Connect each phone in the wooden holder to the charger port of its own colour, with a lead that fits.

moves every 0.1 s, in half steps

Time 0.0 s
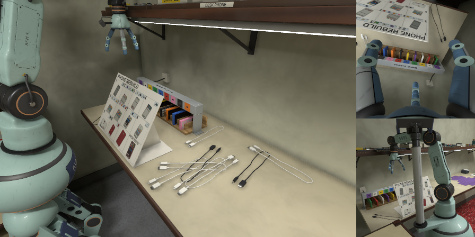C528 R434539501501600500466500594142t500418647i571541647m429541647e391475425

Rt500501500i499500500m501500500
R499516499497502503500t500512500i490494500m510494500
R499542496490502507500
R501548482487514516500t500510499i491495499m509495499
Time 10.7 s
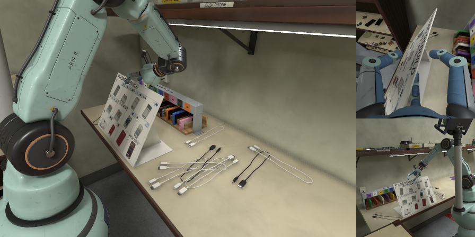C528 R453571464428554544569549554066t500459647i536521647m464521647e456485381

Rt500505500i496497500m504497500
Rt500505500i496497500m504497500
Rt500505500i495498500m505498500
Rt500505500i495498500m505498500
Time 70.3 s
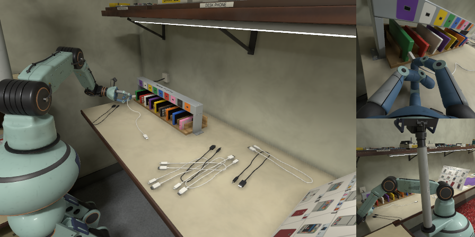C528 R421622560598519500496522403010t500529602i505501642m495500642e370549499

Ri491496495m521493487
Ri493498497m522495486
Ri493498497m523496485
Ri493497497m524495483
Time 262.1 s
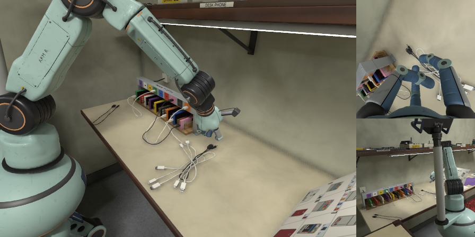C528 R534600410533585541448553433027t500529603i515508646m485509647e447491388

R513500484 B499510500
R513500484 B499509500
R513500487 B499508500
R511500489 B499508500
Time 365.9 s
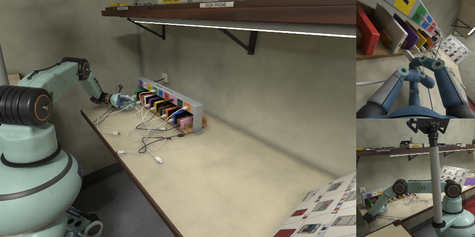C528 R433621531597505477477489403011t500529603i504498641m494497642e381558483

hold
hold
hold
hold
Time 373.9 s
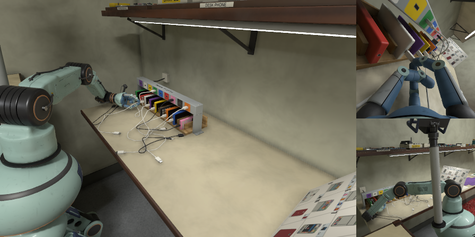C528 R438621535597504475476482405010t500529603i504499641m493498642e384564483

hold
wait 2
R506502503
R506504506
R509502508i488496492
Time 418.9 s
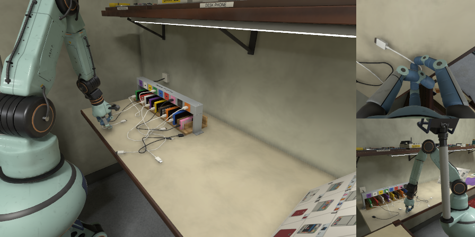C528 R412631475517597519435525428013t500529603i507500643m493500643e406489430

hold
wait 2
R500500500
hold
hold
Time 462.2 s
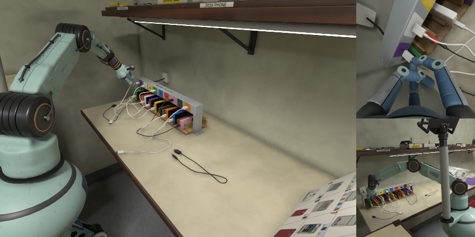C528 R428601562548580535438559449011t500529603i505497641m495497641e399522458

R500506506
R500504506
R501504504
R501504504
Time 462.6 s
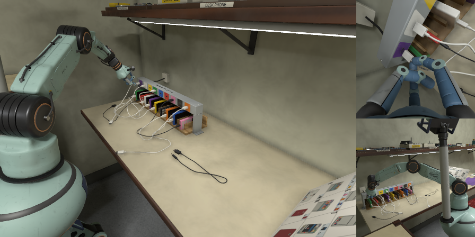C528 R428602563548580535438559449011t500529603i505497641m495497641e399524459

R501502504
R503500503
R504498501
R506496503
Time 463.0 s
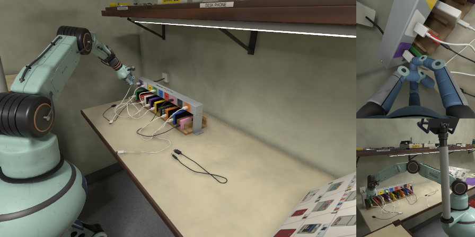C528 R429602563548580535438559448011t500529603i505497641m495497641e400525459

R507496504
Ri484497490
hold
hold
R509502503
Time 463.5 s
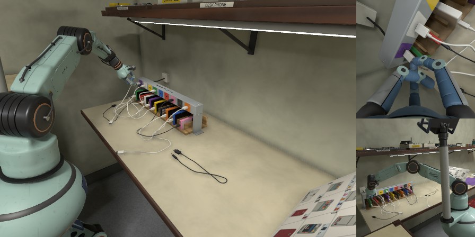C528 R429602564548580535438559448011t500529603i505498641m495498641e400525459

R510500504
R513500507
R517500511
R519498513
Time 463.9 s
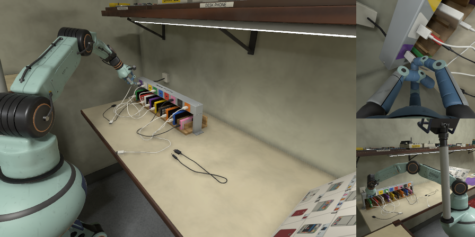C528 R430602564548581535438559448010t500529603i505501642m495501642e400526459

R521498512
R517502508
R511506506
R504506501
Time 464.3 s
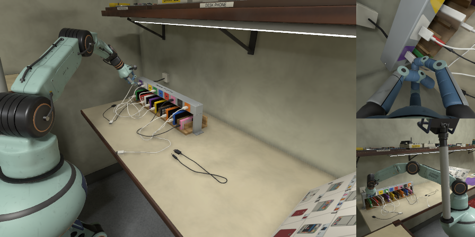C528 R431602565548581535438559448010t500529603i505501642m495501642e401527460

R501504499
hold
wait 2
Ri506508504m494508504
Ri509509505m492509505
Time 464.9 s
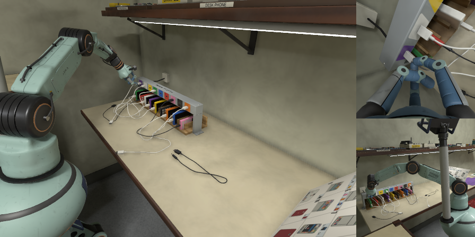C528 R431602565548580535438559448010t500529603i506500642m494500642e401526459

Rm491508504
Rm492506503
Ri503502501m496503501
hold
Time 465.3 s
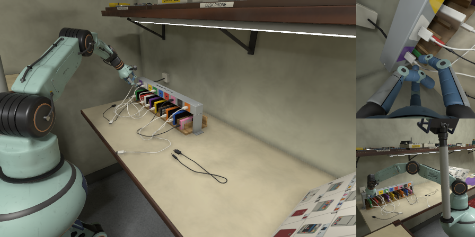C528 R431602565548580535438559449025t500529603i514508646m485508647e401527460

hold
Rm501500500
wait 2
R493474496
R489446492500498500500
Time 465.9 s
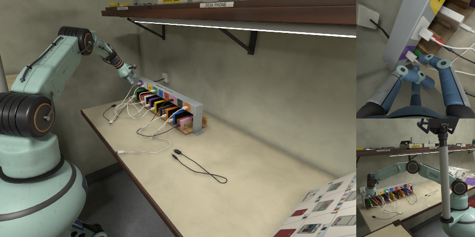C528 R430598564548580535438560448026t500529603i515508647m485509647e400525459

R488428478501484493500
R495426462503468486500
R512434439500454480500
R530448420497446477500
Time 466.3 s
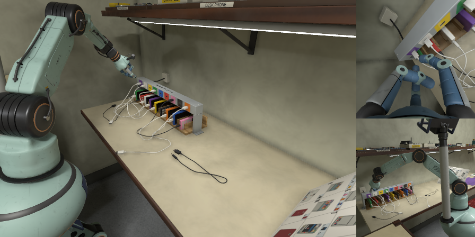C528 R431584555546574548461566435026t500529603i515508647m485509647e402506447

R544462406496446479500
R554474396496448482500
R558486392496454484500
R562492390494460489500
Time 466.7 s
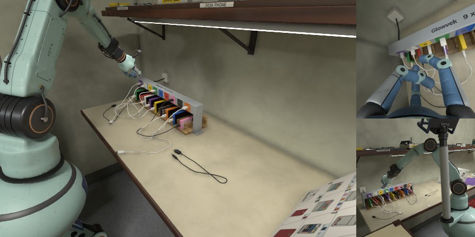C528 R442578533535570562497567426026t500529603i515508647m485509647e409487425

R564498392494466492500
R568504390496470493500
R568510390494474494500
R568512393496476496500
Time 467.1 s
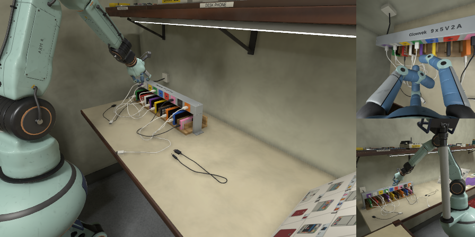C528 R457578510524571566517564425026t500529603i515508647m485509647e414479408

R567516397494480497500
R565520399493482499500
R564522400494484500500
R567524400493484501500
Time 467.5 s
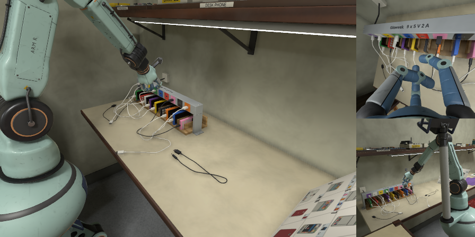C528 R470582488516573566527561426026t500529603i515508647m485509647e418477399

R570526400492484503500
R570530397493484504500
R570532400494484506500
R570534403494482509500
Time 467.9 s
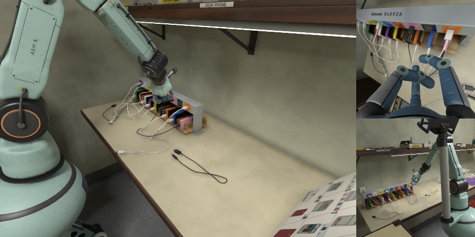C528 R485589465504576564534559427026t500529603i515508647m485509647e427479395

R567538406494480509500
R565540407496478510500
R564544409496474513500
R564550412496468513500
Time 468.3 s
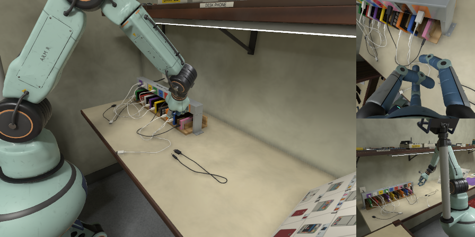C528 R497596448489578562541560432026t500529603i515508647m485509647e444487393

R563560413497462514500
R558568417499456516500
R549572430499452516500
R538570444497452514500
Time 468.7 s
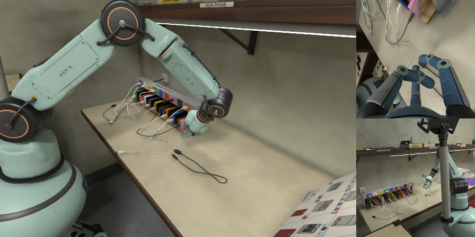C528 R509612428458575551555566449026t500529603i515508647m485509647e466507389

R521556467497460511500
R508544483499470510500
R500536494499482507500
R497532497499492504500
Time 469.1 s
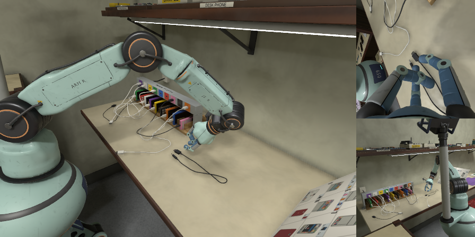C528 R510622424443572540559569459026t500529603i515508647m485509647e477523390

R497520500
R497510500
hold
hold
hold
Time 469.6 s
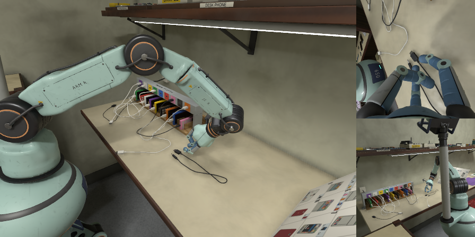C528 R510624424443572540559569459026t500529603i515508647m485509647e477525390

R490510499500500503500
R482520496500498503500
R477524495500498500500
R477524495
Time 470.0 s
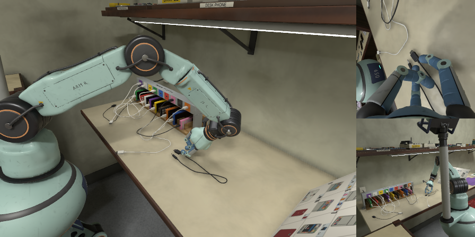C528 R507627423442571539559570460026t500529603i515508647m485509647e478526390

R486522497500498500500
R494520500
R500516500
R500512500
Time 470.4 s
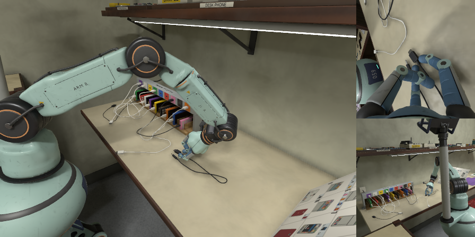C528 R505631423442571539559570460025t500529603i515507646m486507646e478527390

R500510500m499502501
R499510501i501505501m498504502
Ri501508502m498508503
Ri501512503m497512503
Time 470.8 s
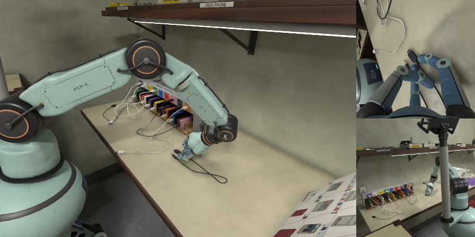C528 R505632423442571539559570460024t500529603i515505646m486505646e478528390

Ri502515503m497515504
Ri502518503m496518504
R500508500
R500500500
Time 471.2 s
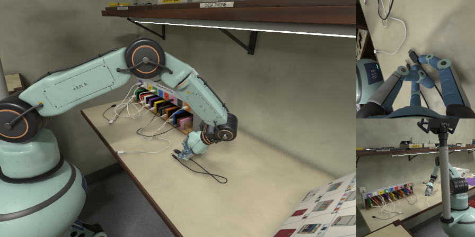C528 R505631423442571539559570460025t500529603i514509646m486508647e478527390

R500492500
R499496499499504499500
R494504497i502493500m499494499
R496512499499502499500i502486498m498488497
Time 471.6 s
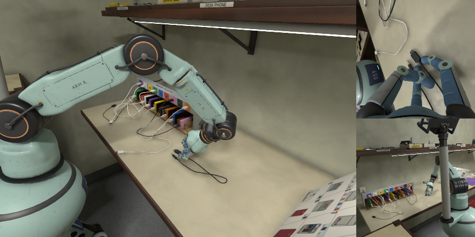C528 R504630423443572540559570459028t500529603i515512647m485511647e477525390

R497516500i502482496m498484495
R500512500i500494498m500494498
R500508500i499504501m501503501
R500506500i498508502m501507502
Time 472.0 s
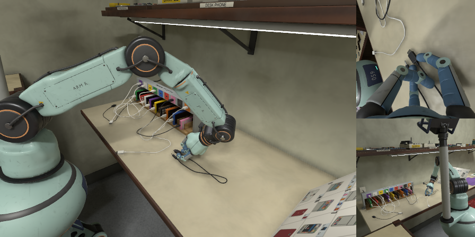C528 R504632423443572540559570459024t500529603i516502645m484502645e478526390

Ri499508502m501508503
R500500500i498514502m502514503
Ri498519502m503519503
Ri498522502m503523503
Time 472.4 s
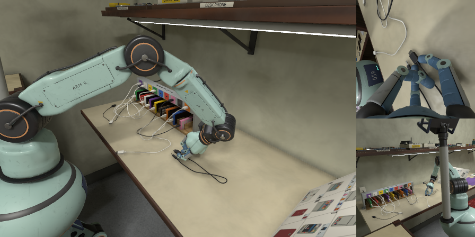C528 R504631423443572540559570459024t500529603i514507646m486506646e478526390

Ri500523502m502524502
Ri502522503m500524502
Ri504520503m498523501
R506520497
